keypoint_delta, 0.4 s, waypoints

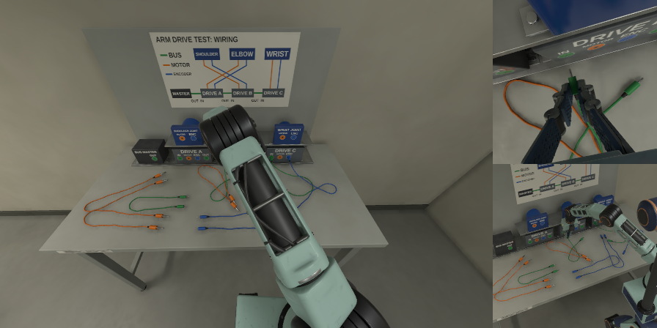R -112 604 668, 0 96 29, 100 0 2, 11. Base. Camera 663, 0 67 74, 100 0 0

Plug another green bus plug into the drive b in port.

R499499508513500499490500498
